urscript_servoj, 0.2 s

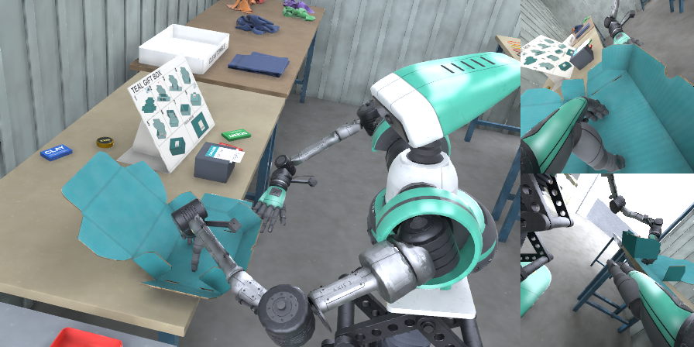R joints 60 79 -90 91 156 -55 -118, 380 -288 714, 4 38 -92, 11 92 38, 29, tips 56 104 74, 27 143 97, 5 153 102, -18 145 97, -40 123 85. L joints 67 29 -61 84 84 -67 -41, 539 20 816, 1 -1 -100, -13 99 -1, 79, tips 15 1 124, 21 -93 126, 4 -93 125, -12 -94 122, -28 -94 108. Torso joints 204. Base. Camera 306 1053 1683, 8 -86 -50, -98 -17 12
servoj([1.0463, 1.3719, -1.5664, 1.5915, 2.7275, -0.9560, -2.0538]) # right
rq_move(177) # right
set_thumb([0.056, 0.104, 0.074]) # right
set_index([0.027, 0.143, 0.097]) # right
set_middle([0.005, 0.153, 0.102]) # right
set_ring([-0.018, 0.145, 0.097]) # right
set_little([-0.040, 0.123, 0.085]) # right
servoj([1.1643, 0.5092, -1.0572, 1.4587, 1.4626, -1.1756, -0.7182]) # left
rq_move(44) # left
set_thumb([0.015, 0.001, 0.124]) # left
set_index([0.021, -0.093, 0.126]) # left
set_middle([0.004, -0.093, 0.125]) # left
set_ring([-0.012, -0.094, 0.122]) # left
set_little([-0.028, -0.094, 0.108]) # left
set_torso([0.204])
set_base([0.000, 0.000, 0.0000])

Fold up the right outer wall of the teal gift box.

servoj([1.0549, 1.3348, -1.5694, 1.5754, 2.8308, -0.8523, -2.0828]) # right
rq_move(176) # right
set_thumb([0.055, 0.103, 0.074]) # right
set_index([0.027, 0.143, 0.096]) # right
servoj([1.1544, 0.5048, -1.0642, 1.4421, 1.4616, -1.1719, -0.7310]) # left
rq_move(51) # left
set_thumb([0.015, -0.001, 0.125]) # left
set_middle([0.004, -0.093, 0.126]) # left
set_ring([-0.012, -0.095, 0.122]) # left
set_little([-0.028, -0.095, 0.107]) # left
set_base([0.000, 0.000, 0.0001])
